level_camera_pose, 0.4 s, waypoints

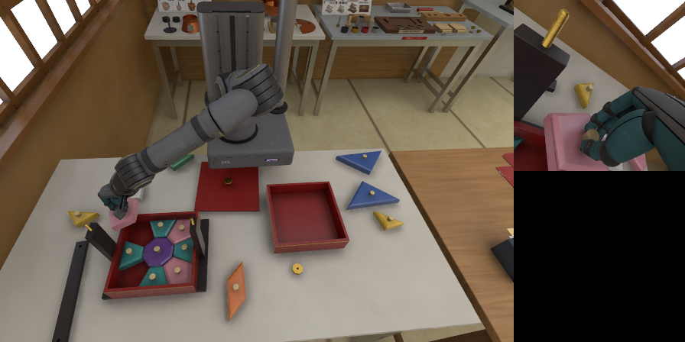R -352 618 370, -2 100 0, -95 -2 32, 7, tips 13 27 104, 20 47 106, 6 46 105. Base. Camera 754, 3 77 64, 100 -4 0
R412655343498600500405498532007t500500500i500500500m500500500 B500500500

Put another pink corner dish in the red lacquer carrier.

R425658315498600502423497564000t500507498i499495498m500497499
